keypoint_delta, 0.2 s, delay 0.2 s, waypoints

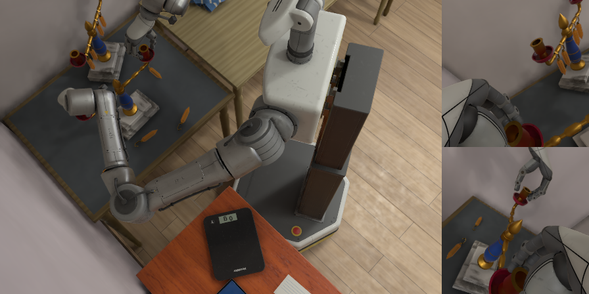R -357 1410 949, 1 100 1, -82 2 -58, 38, tips 14 24 134, 25 78 136, 6 78 135, -11 78 132. L -559 1406 723, 1 100 0, 76 -1 -64, 37, tips 14 -24 134, 25 -77 136, 7 -77 135, -11 -78 132. Base. Camera 1702, -6 92 38, 100 7 0

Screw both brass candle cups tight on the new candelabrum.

R499498504463501507534499486t501506500i500495500m500492500r500494500 L501500502498501537499500461t501492500i500505500m500509500r500506500 B500500500
